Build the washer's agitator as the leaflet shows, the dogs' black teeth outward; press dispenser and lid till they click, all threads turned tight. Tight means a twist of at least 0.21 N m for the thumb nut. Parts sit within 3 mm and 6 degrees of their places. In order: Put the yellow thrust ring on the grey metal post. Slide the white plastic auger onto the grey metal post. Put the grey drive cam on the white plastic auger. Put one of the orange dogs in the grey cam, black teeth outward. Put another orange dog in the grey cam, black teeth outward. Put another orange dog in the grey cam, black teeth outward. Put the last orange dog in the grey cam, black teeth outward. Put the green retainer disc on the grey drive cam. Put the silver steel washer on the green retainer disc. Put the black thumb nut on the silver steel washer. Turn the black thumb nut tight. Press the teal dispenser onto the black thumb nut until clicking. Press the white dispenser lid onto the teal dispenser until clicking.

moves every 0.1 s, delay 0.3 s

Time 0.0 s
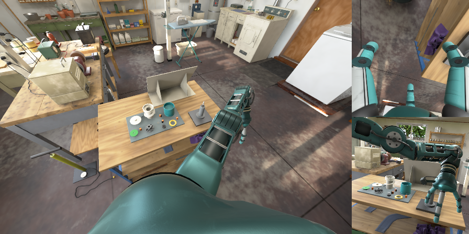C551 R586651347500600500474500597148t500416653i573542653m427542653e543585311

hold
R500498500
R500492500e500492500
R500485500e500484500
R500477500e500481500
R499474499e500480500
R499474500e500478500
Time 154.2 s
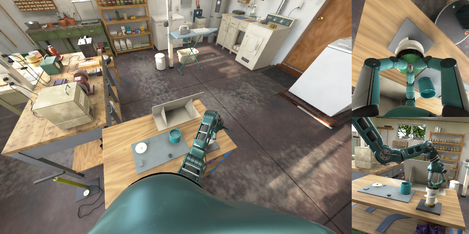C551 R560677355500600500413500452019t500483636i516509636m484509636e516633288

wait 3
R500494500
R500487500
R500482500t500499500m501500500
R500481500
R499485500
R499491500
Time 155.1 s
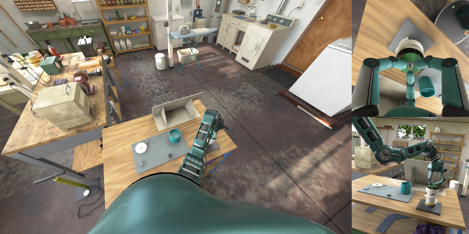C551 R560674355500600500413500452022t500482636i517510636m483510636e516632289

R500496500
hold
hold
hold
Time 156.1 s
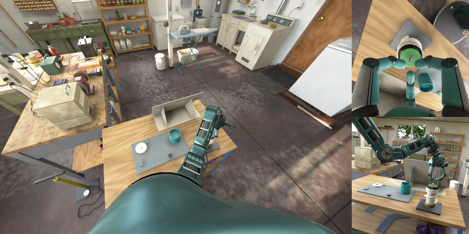C551 R560668355500600500413500452023t500481637i517510637m483510637e517631290

Rt500471498
Rt500487498
hold
hold
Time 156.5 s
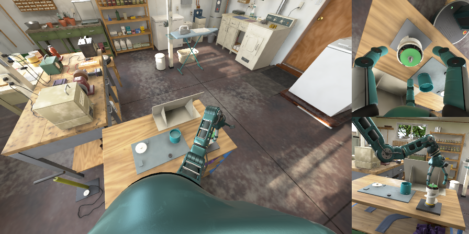C551 R560668355500600500413500452127t500428655i562536655m438536655e517631290

hold
R493495497500498500500t500510500i496497500m505497500
R483490493500495500500t500513500i491495500m510494500
R466494487500489500500i490494500m510494500
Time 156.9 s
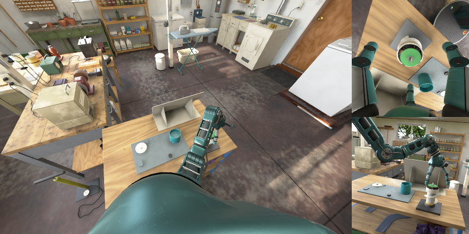C551 R560668355500600500413500452148t500415653i573542653m427542653e517631290

R450502482500485500500t500508499i491495499m509495499
R439510477499482500500t500505500i491495500m509495500
R434514476499480500500t500505500i490494500m510494500
R434520477499479501500t500505500i490494500m510494500
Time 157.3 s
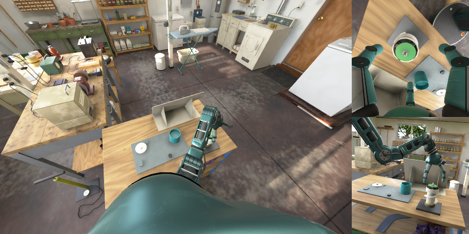C551 R553665353500600500416500445131t500427653i564537653m436537653e513634287

R435524479500480501500t500507500i490494500m510494500
R436529480500481501500t500508500i490494500m510494500
R438532480500481500500t500508500i490494500m510494500
R442535480500482501500t500508500i490494500m510494500
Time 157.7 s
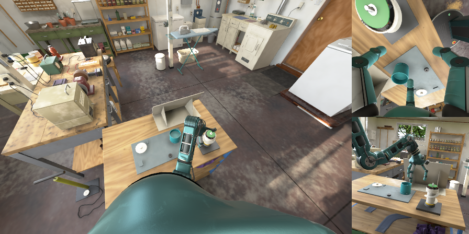C551 R528671344501600500434500425109t500434653i553531653m447530653e502643273

R447536480500484501500t500508500i490494500m510494500
R457536483500487501500t500508500i490494500m510494500
R469534487500490501500t500510500i489494500m511494500
R483529492t500512500i489494500m511494500
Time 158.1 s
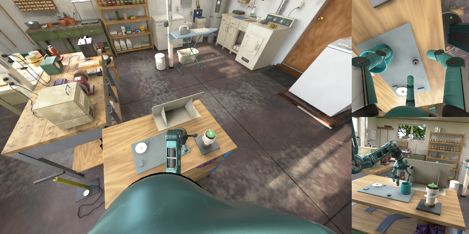C551 R502683336501600500457501410084t500444653i541524653m459524653e495647257

R493522497500498501500t500512500i495497500m505497500
R499512500t500512500i496497500m504498500
R500505500t500512500
Rt500502499i494496498m506496498
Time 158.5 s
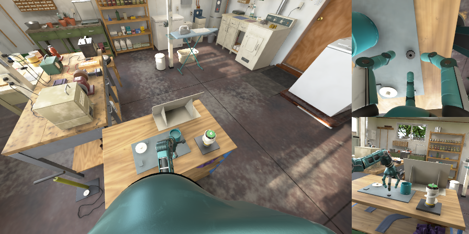C551 R488697330501600500470500405057t500456653i529517653m471517653e494648249

Rt500502500i499499500m501499500
Rt500502499i498499499m502499499
Rt500507499i496498499m504498499
Rt500503500i501501500m499501500
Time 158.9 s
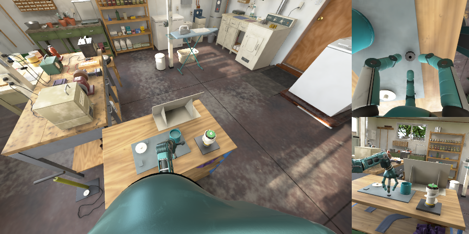C551 R488700330500600500471500404042t500469652i524514652m476514652e494648248

Rt500501500i498499500m502499500
Rt500499501i503502501m497502501
hold
R500501500
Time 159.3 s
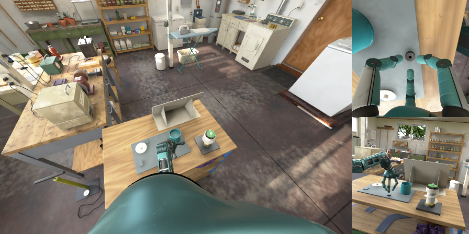C551 R488700330500600500471500404036t500472652i522513652m478513652e494648248

R500508501
R500516501
R500520501
R500519500
R500513500
